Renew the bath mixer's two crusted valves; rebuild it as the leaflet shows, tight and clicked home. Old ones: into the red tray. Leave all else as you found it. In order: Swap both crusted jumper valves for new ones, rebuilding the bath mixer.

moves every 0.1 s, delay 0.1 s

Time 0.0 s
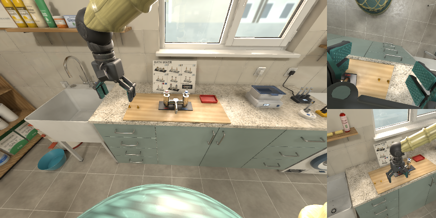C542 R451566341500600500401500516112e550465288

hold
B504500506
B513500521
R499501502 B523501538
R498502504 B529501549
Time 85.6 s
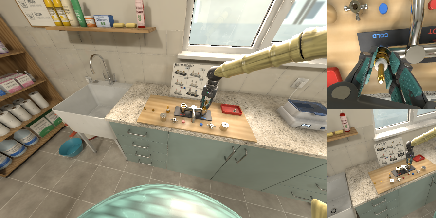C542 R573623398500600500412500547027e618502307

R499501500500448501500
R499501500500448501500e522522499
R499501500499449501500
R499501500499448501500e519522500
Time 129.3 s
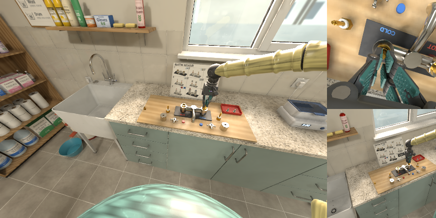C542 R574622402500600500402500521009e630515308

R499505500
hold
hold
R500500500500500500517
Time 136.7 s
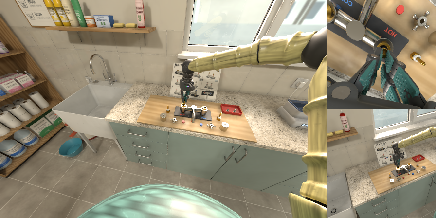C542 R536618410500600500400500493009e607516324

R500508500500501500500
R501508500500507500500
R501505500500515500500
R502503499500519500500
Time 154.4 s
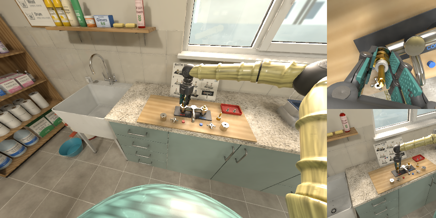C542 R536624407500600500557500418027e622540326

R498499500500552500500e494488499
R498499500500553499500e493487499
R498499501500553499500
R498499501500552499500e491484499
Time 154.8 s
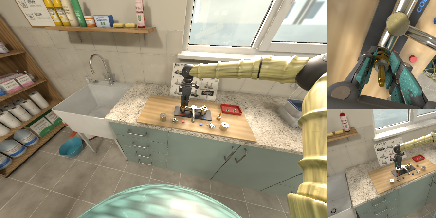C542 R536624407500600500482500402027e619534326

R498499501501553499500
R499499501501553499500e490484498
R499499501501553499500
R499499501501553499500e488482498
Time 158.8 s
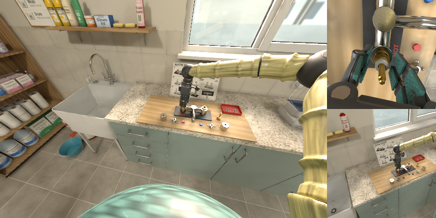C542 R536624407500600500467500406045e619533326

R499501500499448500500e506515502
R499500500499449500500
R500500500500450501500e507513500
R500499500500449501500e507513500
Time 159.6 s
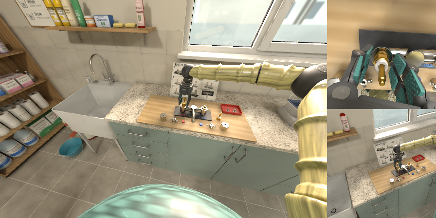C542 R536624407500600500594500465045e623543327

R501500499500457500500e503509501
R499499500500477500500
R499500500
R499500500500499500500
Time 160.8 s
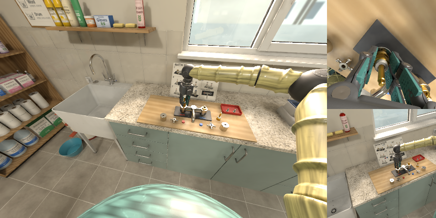C542 R536624407500600500597500523027e624547327

R499500499500544500500
R499500499500550500500e497491499
R499500499500550500500
R499499499500550500500e496489499
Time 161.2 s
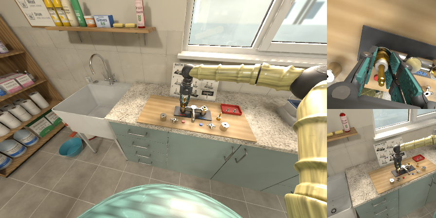C542 R536624407500600500594500467027e623544327

R499499500500551500500e496489499
R498499500500550499500e496490499
R498499500500550499500
R498499500500551500500e494487499
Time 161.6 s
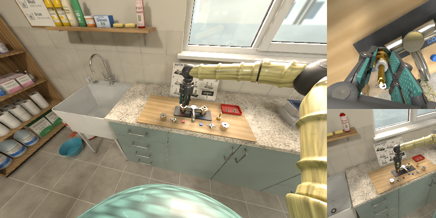C542 R536624407500600500545500411027e622540327

R498499500500553499500
R498499500500553499500e492486499
R498499501501553499500
R498499501501553499500e491485499
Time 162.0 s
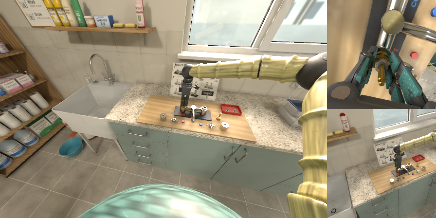C542 R536624407500600500469500405027e619533326

R498499501501553499500
R498499501501553500500e490483498
R499499501501554499500e489483498
R499499502501553499500
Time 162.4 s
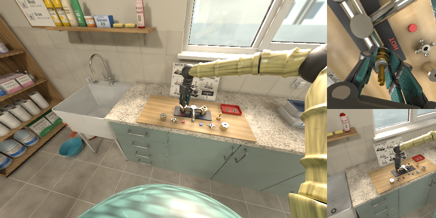C542 R536624406500600500410500457027e615527325

R499499502501553499500e486481498
R499499502501553499500
R499499502501553499500e483480498
R500499502500553499500
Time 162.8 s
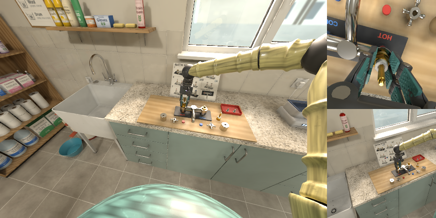C542 R536624406499600500406499535027e610519324

R500499502500553499500e479479497
R500499501500553498500e478479497
R500498501500553498500
R500498501500553499500e474478497
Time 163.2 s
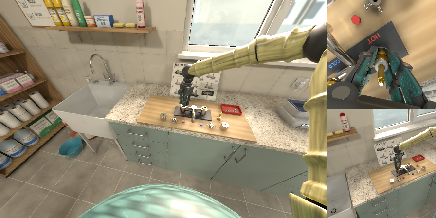C542 R536624407499600500461500592027e602511323

R500498501500550499500
R501498501500533499500e481486498
R501498500500513499500
hold
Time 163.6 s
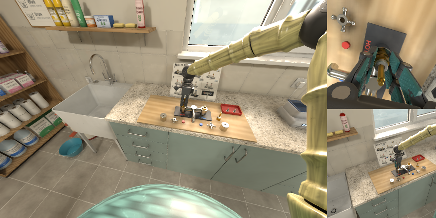C542 R536625407499600500527500596027e593503322

hold
R501498500500499499518
hold
R500499500
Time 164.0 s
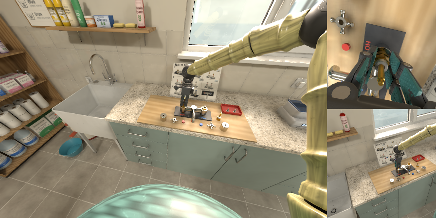C542 R536624407499600500529500596033e592503321

hold
R499500500500498500500
R499500500500481500500e511509502
R500500500500460500500
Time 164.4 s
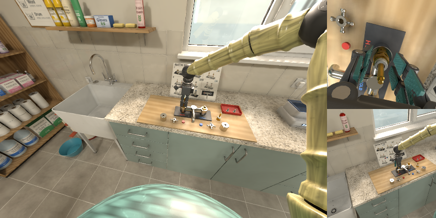C542 R536624407500600500528500596045e592503321

R501500500499450500500e524520504
R500500500499449500500e524522504
R499500500500449500500
R499500500500449500500e519520503
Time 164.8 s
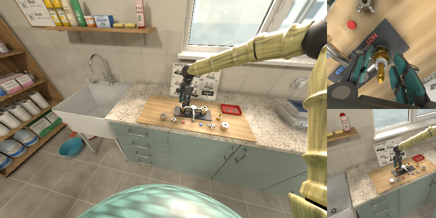C542 R536624407500600500461500592045e601511323

R499500499500448501500
R500501500500448501500e518521503
R500501500500449500500
R499500500500449500500e513519503
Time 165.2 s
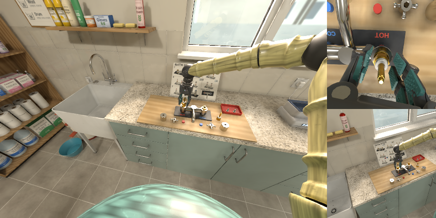C542 R536624407500600500407500537045e610519324

R498499500500448500500
R500500500499449500500e511518503
R500500499499448500500
R500501500500448500500e510517502
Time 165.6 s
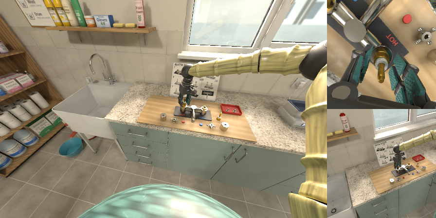C542 R536624407500600500412500452045e616528325

R499500500500449500500
R499500499500451501500e509515501
R500499500500467501500
hold
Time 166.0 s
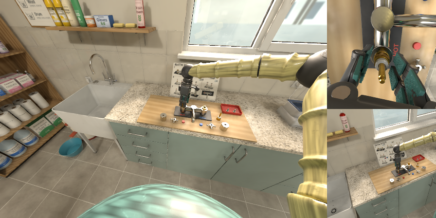C542 R536624407500600500461500408045e619533326

R499500500
hold
hold
hold
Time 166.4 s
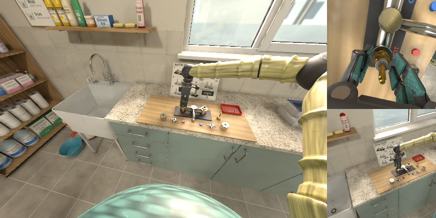C542 R536624407500600500471500404045e619534326

R500500500500500500460
R499500500500500499460
R499499500500500499460
R499499500500500500473
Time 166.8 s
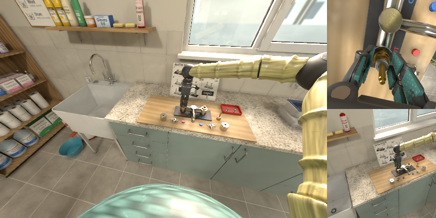C542 R536624407500600500471500404027e619534326

hold
hold
R500499500500510500500
R500499500500530500500e497493499
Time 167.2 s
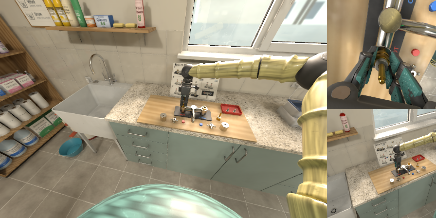C542 R536624407500600500469500405027e619534326

R500499500500546500500e495490499
R499499500500551500500
R499499500501551499500e491484498
R499499500501551499500
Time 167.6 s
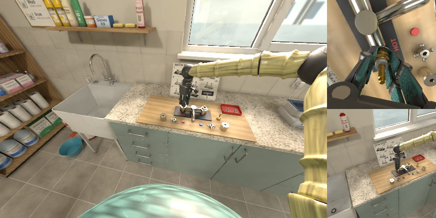C542 R536624407500600500417500445027e616529326

R499499500500552500500e489483498
R499499500500551499500e488483498
R499499500500551499500
R499499500500552499500e485481497
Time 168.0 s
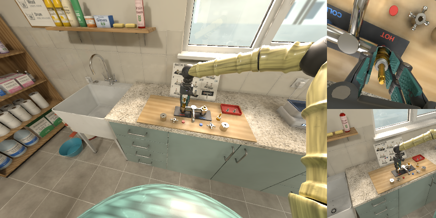C542 R536624407500600500402500519027e612522325

R499499500500552499500
R499499500500551499500e482481497
R499499500500552499500
R499499500500551499500e479480497
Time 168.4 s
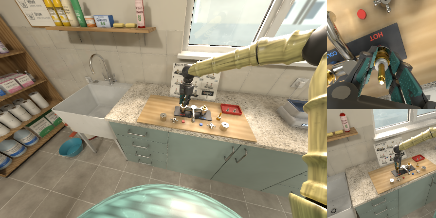C542 R536624407499600500444499583027e605514323

R499498500500549499500
R499498500500542499500e480484498
R499498500500534499500
R499498500500525499500
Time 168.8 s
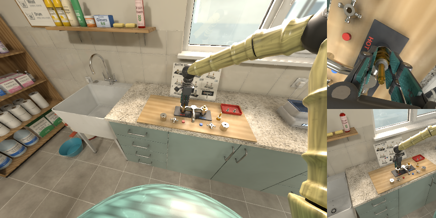C542 R536624407500600500509500600027e597506322

R499498501500517500500
R499498501500510500500e498498500
hold
hold
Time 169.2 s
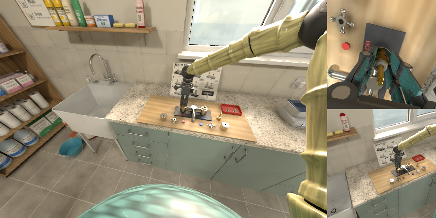C542 R536624407500600500528500596028e593504322

hold
R500499499500501500514
hold
hold
hold
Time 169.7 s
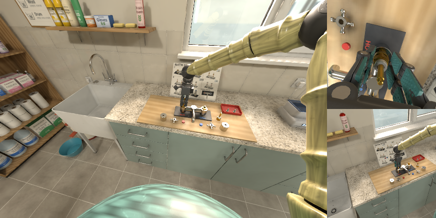C542 R536624407500600500529500596041e593504322

R500500500
hold
hold
hold
R499494500
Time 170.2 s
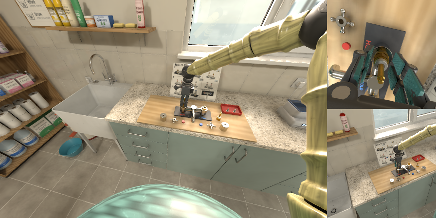C542 R536624407500600500529500596042e593503322

R499487500
R500478500
R500472500e503489490
R500466500e504488488
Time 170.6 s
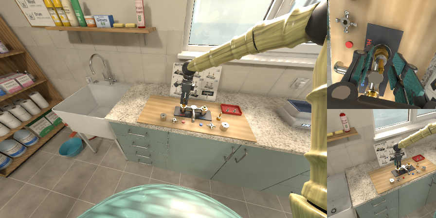C542 R536617407500600500529500596042e593501320

R503464499500498500500e507488486
R519471494500486500500e523494484
R537483488500472500500e541503482
R548498485499462500500e552513482
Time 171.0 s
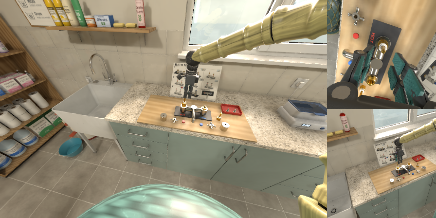C542 R542604405500600501515499599042e599496314

R549509485499456500500e554521484
R546515486499453500500e552525485
R545518485499452500500e549527484
R544519485500453500500e546528483
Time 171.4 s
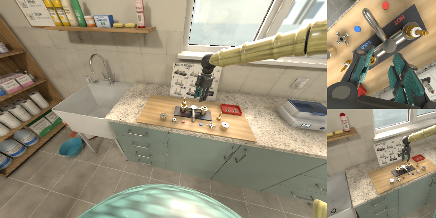C542 R562607398500600500450500587042e621504306

R545520486500453500500e543529482
R545521486499453500500e541530481
R544521486499453500500e538529479
R542520486500452500500e535528478
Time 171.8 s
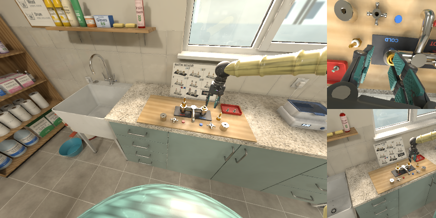C542 R582617392500600500406500533042e640517298

R539517487500453500500e530526479
R531513490500459500500e523521483
R522509493500467499500e516515488
R511504496500481499500
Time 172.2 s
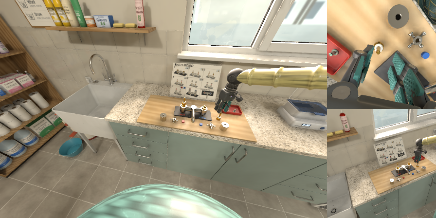C542 R598624387499600500405499468042e654528288

hold
hold
hold
R499506500
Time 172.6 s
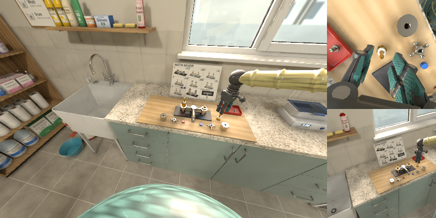C542 R600624387500600500409500458042e656530287

R499513499
R499521499
R499527500
R499529500e500513508
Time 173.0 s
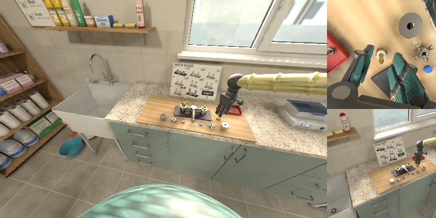C542 R600633387500600500409500458042e655533289

R499527500e501514507
R499522500
R499515499
R499508499
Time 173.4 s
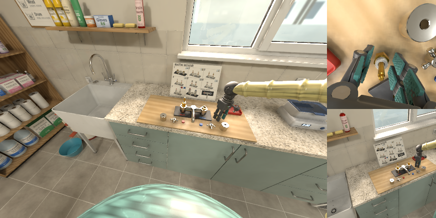C542 R599643386500600500409500458042e655537292

R500504500
R500501500
hold
R499500500500499500460
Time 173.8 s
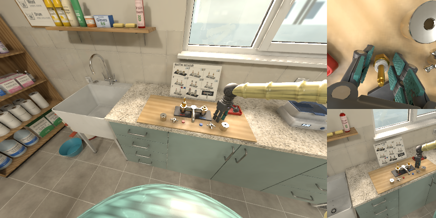C542 R600644387500600500409500458042e655537292

R499500500500499500460
R500499500500500500460
R500499499
hold
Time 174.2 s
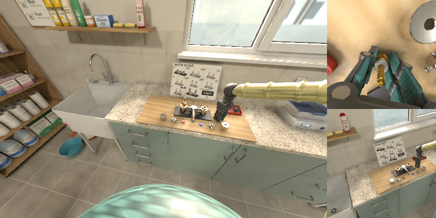C542 R600644387500600500409500458027e655537292

R499499500
hold
hold
hold
R500495500
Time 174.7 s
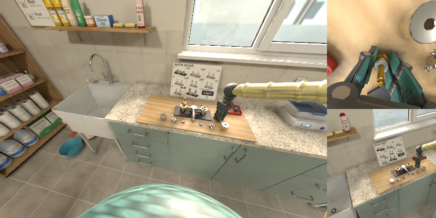C542 R600644387500600500409500458027e655537292

R499491500500498500500
R498488500500487500500e502500497
R497485501500475500500e502500497
R496483501500466500500e502501497
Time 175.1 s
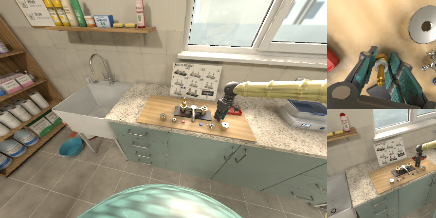C542 R599641387500600500413500450027e656537291

R495481502500460500500e502501498
R493479503499458500500e501500499
R491477504499457500500e499498500
R489477504500456500500e498498501
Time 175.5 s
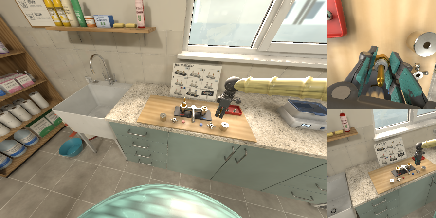C542 R597633388500600500454500411027e656537290

R488478505500457501500e498498502
R486480506500457501500e496499506
R484483507500457500500e494500509
R482485508500457500500e492500511
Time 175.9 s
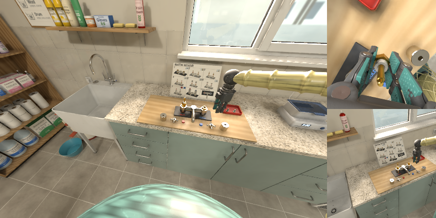C542 R592624390500600500518500402027e655536292

R480488509500457500500e491501513
R478491509500457500500e490501514
R478494509500457500500e490503515
R480496508500457501500e491506514
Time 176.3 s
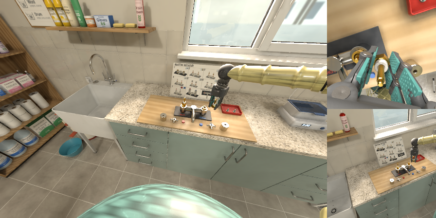C542 R584619393500600500574500433027e651536297

R482498508500457501500e493507512
R485499506500457500500e493506511
R487499505500458500500e495506509
R489499504500463500500e497506507
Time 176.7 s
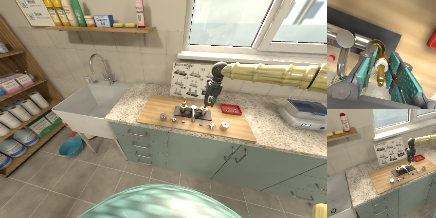C542 R576618397500600500600500500027e647539304

R492499503500469501500e497505506
R495500502500482501500e498502503
R498499501e500501500
hold
